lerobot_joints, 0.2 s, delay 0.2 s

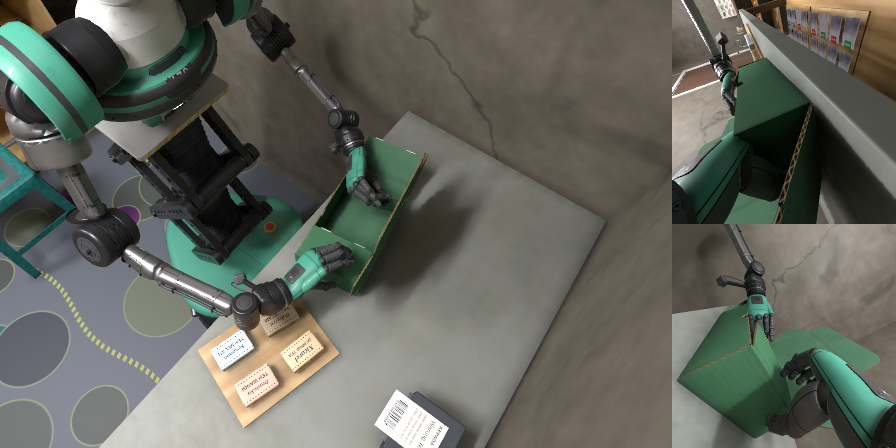R joints 24 19 -18 77 101 -60 -110, 544 -51 876, 49 57 -66, -12 79 60, 57, tips 15 12 125, 20 82 125, 4 87 125, -12 85 122, -27 86 110. L joints -5 29 -13 108 60 -22 -114, 515 173 851, 92 10 -37, -11 99 1, 0, tips 15 -39 123, 21 -51 125, 4 -51 125, -13 -47 120, -28 -88 110. Torso joints 298. Base. Camera 754 -345 1755, -28 38 -88, 80 61 1
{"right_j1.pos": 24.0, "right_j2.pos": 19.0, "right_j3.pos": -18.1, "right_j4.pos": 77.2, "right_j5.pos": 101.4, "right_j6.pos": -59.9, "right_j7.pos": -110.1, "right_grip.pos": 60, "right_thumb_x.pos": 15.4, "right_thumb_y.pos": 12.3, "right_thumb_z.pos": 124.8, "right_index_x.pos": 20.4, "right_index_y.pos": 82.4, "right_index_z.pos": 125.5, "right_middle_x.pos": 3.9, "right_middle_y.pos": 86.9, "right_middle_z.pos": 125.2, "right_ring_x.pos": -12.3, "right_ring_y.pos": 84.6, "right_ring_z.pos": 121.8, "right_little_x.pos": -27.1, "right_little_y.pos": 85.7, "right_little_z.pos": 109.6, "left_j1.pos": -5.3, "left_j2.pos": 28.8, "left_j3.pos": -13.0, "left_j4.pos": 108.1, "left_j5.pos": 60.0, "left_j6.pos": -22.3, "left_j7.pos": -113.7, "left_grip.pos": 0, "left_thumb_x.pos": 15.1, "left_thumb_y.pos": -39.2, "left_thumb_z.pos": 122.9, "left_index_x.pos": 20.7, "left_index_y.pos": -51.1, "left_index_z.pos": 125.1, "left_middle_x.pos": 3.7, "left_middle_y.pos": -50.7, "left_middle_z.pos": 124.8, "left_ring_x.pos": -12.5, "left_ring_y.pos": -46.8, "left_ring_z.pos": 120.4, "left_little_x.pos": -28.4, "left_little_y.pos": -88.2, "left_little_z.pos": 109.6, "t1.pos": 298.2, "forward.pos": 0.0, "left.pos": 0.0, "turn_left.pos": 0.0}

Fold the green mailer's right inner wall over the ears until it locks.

{"right_j1.pos": 23.3, "right_j2.pos": 19.9, "right_j3.pos": -21.6, "right_j4.pos": 81.0, "right_j5.pos": 93.6, "right_j6.pos": -54.4, "right_j7.pos": -108.2, "right_grip.pos": 25, "right_thumb_x.pos": 16.4, "right_thumb_y.pos": 32.1, "right_thumb_z.pos": 121.9, "right_index_x.pos": 20.4, "right_index_y.pos": 66.0, "right_index_z.pos": 123.4, "right_middle_x.pos": 3.9, "right_middle_y.pos": 78.0, "right_middle_z.pos": 124.6, "right_ring_x.pos": -12.3, "right_ring_y.pos": 74.6, "right_ring_z.pos": 121.8, "right_little_x.pos": -27.0, "right_little_y.pos": 76.8, "right_little_z.pos": 109.5, "left_j1.pos": -5.2, "left_j2.pos": 30.0, "left_j3.pos": -14.4, "left_j4.pos": 107.3, "left_j5.pos": 62.9, "left_j6.pos": -19.7, "left_j7.pos": -116.5, "left_grip.pos": 0, "left_thumb_x.pos": 12.5, "left_thumb_y.pos": -66.0, "left_thumb_z.pos": 109.9, "left_index_x.pos": 19.0, "left_index_y.pos": -29.9, "left_index_z.pos": 114.0, "left_middle_x.pos": 5.0, "left_middle_y.pos": -42.1, "left_middle_z.pos": 119.8, "left_ring_x.pos": -10.8, "left_ring_y.pos": -42.5, "left_ring_z.pos": 118.3, "left_little_x.pos": -28.0, "left_little_y.pos": -88.9, "left_little_z.pos": 109.7, "t1.pos": 297.9, "forward.pos": 0.0, "left.pos": -0.1, "turn_left.pos": 0.0}
